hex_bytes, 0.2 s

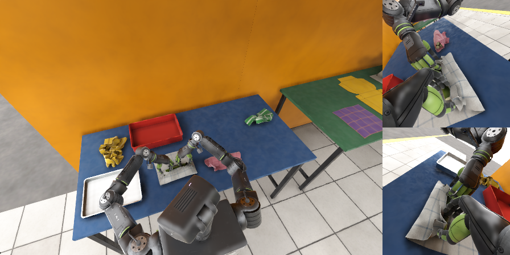R -58 1061 632, 6 98 -20, -97 1 -25, 46, tips 15 16 124, 21 77 125, 4 77 126, -13 76 122, -28 78 110. L -180 1064 582, 6 98 -19, -93 -2 -37, 44, tips 15 -16 124, 21 -75 125, 4 -75 125, -13 -76 122, -29 -75 110. Base. Camera 1909, -1 74 67, 100 2 0

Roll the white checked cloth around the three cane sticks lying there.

7F07DA8098008008008378008008007FD7F980F7F37F980680080080080781A7F97ED8228068008008007C180080080080380E7F77FD7C37EE80080080080C7D37F8800800800
